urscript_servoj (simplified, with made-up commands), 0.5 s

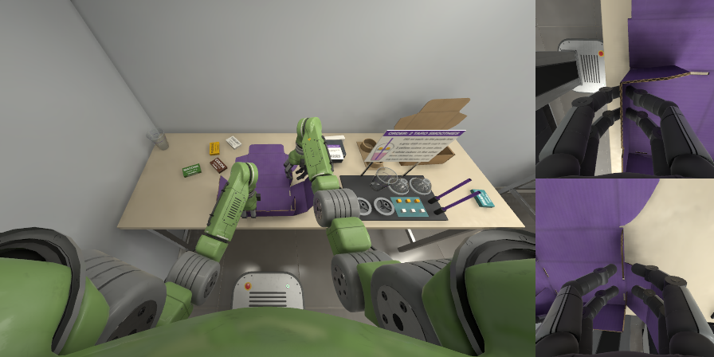R joints -5 16 52 29 141 128 -131, 573 -123 95, -11 10 -99, 2 -99 -11, 20, tips 19 -18 147, 18 17 147, -18 18 147, -18 -17 147. L joints -19 -29 71 57 133 134 -30, 398 77 59, -12 0 -99, 99 0 -12, 0, tips 18 6 145, 18 -6 145, -18 -5 146, -18 7 146. Torso joints 754. Base. Head 0 57. Camera 102 1 787, 54 0 -84, 0 -100 0
right: servoj([-0.0926, 0.2767, 0.9019, 0.4999, 2.4631, 2.2285, -2.2785])
right: rq_move(216)
right: set_thumb([0.019, -0.018, 0.147])
right: set_index([0.018, 0.017, 0.147])
right: set_middle([-0.018, 0.018, 0.147])
right: set_ring([-0.018, -0.017, 0.147])
left: servoj([-0.3353, -0.5035, 1.2434, 1.0009, 2.3141, 2.3429, -0.5272])
left: rq_move(255)
left: set_thumb([0.018, 0.006, 0.145])
left: set_index([0.018, -0.006, 0.145])
left: set_middle([-0.018, -0.005, 0.146])
left: set_ring([-0.018, 0.007, 0.146])
set_torso([0.754])
set_base([0.000, 0.000, 0.0000])
set_head([0.0014, 0.9954])

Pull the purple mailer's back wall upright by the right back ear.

right: servoj([-0.1094, 0.2773, 0.8271, 0.5274, 2.5075, 2.1386, -2.2148])
right: rq_move(253)
right: set_thumb([0.019, -0.008, 0.143])
right: set_index([0.018, 0.003, 0.142])
right: set_middle([-0.018, 0.003, 0.142])
right: set_ring([-0.018, -0.003, 0.142])
left: servoj([-0.3443, -0.5112, 1.2295, 1.0142, 2.3188, 2.3200, -0.5147])
left: set_thumb([0.018, -0.017, 0.131])
left: set_index([0.018, 0.032, 0.116])
left: set_middle([-0.018, 0.034, 0.115])
left: set_ring([-0.018, -0.031, 0.120])
set_base([0.000, 0.000, 0.0001])
